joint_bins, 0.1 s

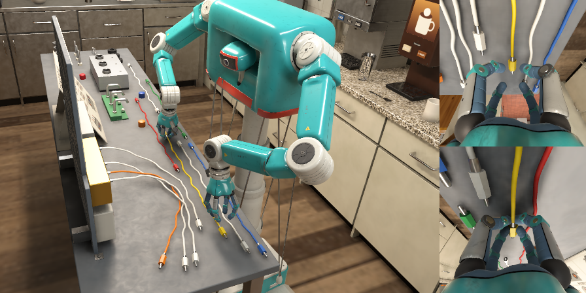R joints 25 51 -74 118 36 -88 128, 232 -293 22, -4 -23 -97, 61 -78 16, 14, tips 0 -11 122, 12 0 122, 0 16 123, -15 0 123. L joints 36 50 -74 115 43 -90 112, 307 277 64, 2 25 -97, -79 -59 -17, 37, tips 0 25 123, 26 0 123, 0 -25 123, -25 0 123. Torso joints 639. Base. Camera 837 1052 881, -46 -71 -52, -86 51 6

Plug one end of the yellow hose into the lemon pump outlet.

133 133 127 140 131 123 125 0 128 129 128 127 128 127 128 127 127 129 128 127 128 128 128 128 128 128 128 74 128 128 128 128 128 128 128 128 128 128 128 128 128 128 128 128
